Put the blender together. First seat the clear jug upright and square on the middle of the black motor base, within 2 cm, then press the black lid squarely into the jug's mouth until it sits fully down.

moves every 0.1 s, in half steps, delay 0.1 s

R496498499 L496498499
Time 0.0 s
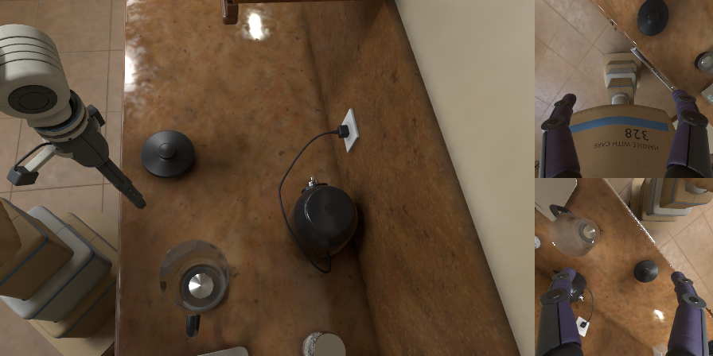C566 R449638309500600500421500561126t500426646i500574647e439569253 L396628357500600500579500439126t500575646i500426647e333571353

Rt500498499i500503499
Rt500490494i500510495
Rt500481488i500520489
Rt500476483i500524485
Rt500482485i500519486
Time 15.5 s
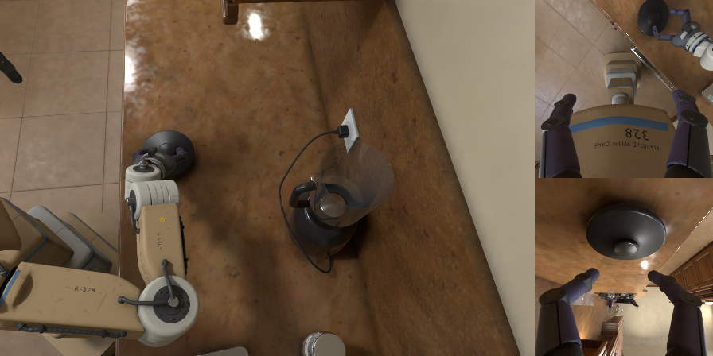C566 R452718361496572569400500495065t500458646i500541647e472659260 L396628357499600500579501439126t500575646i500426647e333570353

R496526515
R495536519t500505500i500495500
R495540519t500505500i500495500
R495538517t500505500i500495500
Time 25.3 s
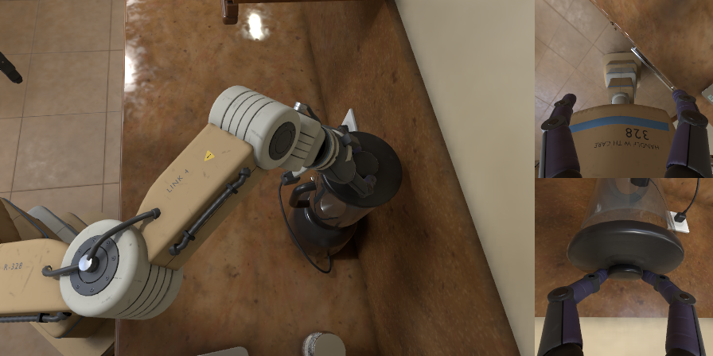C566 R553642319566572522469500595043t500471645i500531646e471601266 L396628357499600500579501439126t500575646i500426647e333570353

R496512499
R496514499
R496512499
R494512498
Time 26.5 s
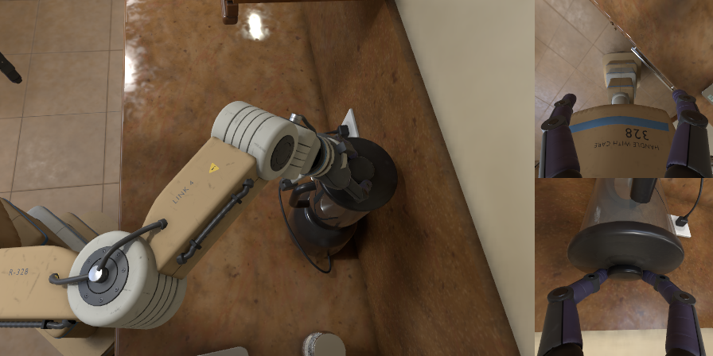C566 R553648319566572522469500595043t500471645i500531646e472604264 L396628357499600500579501439126t500575646i500426647e333571353

Rt500498500i500502500
Rt500496500i500504500
Rt500489500i500510500
R495496497t500486500i500513500
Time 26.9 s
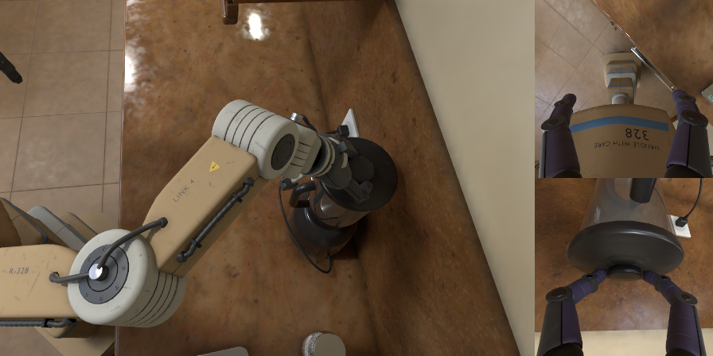C566 R553648319566572522469500595048t500468646i500533646e472604264 L396628357499600500579501439126t500575646i500426647e333571353

R487482495t500486500i500514500
R477464492t500493500i500510500
R458452487t500501500i500501500
R439452482i500497500
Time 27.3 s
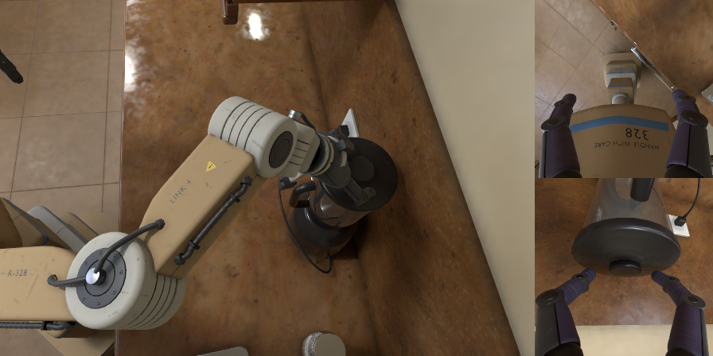C566 R552645319566572522469500595077t500453646i500547646e471603263 L396628357499600500579501439126t500575646i500426647e333571353

R424462476i500496500
R414474472i500497500e483484452
R412480471e475472452
R416484472e470466457
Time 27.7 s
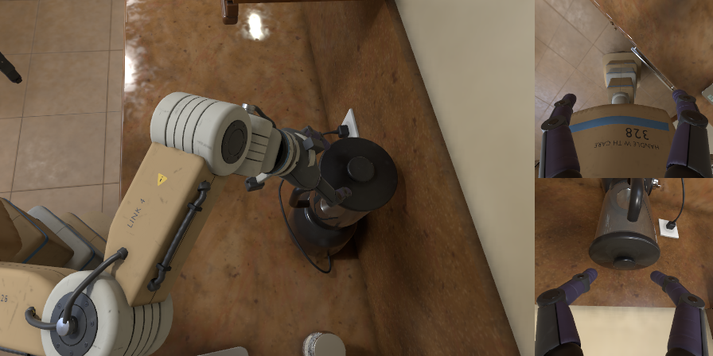C566 R539638315566571522469500595072t500456646i500544646e469600253 L396628357499600500579501439126t500575646i500426647e333570353

R433488479e473470470
R453490484e480478482
R475494492e489488493
hold
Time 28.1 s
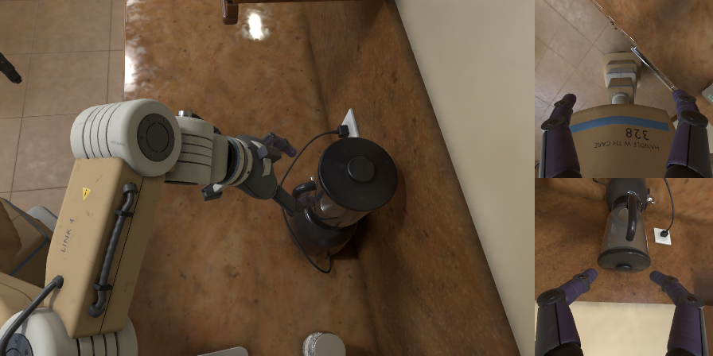C566 R524635310567571522469500595070t500456646i500543646e463594245 L396628357499600500579501439126t500575646i500426647e333571353

hold
hold
hold
hold
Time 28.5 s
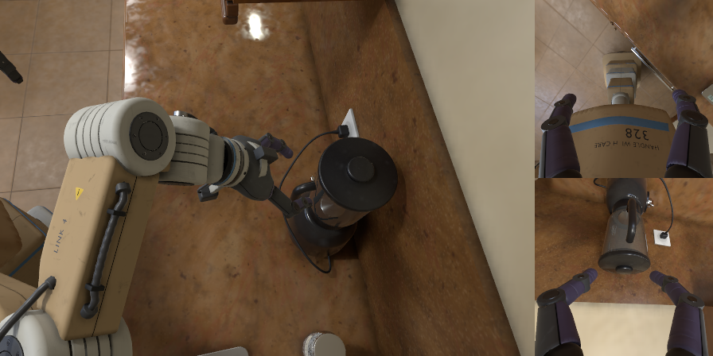C566 R523635309566572522469500595070t500456646i500543646e462593245 L396628357499600500579501439126t500575646i500426647e333571353

hold
R496494501
hold
hold
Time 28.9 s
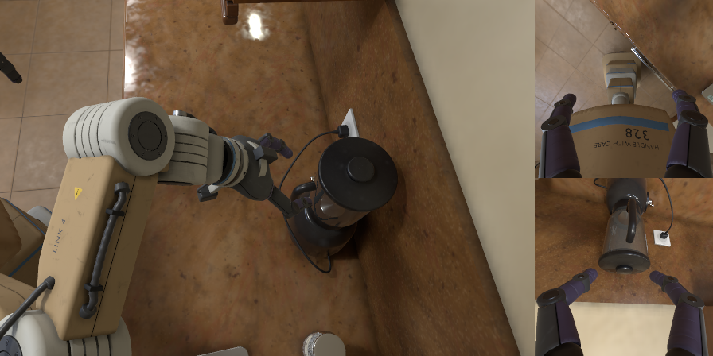C566 R522635309566572522469500595070t500456646i500543646e462593245 L396628357499600500579501439126t500575646i500426647e333571353

hold
hold
hold
hold
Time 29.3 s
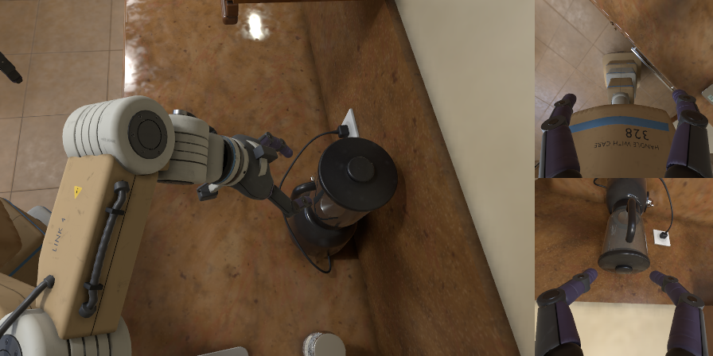C566 R522634309566572522469500595070t500456646i500543646e462593245 L396628357499600500579501439126t500575646i500426647e333571353

hold
hold
hold
hold
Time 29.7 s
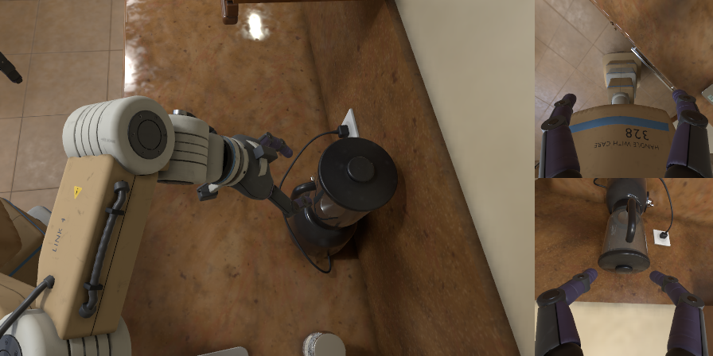C566 R522634309566572522469500595070t500456646i500543646e462593245 L396628357499600500579501439126t500575646i500426647e333571353

done
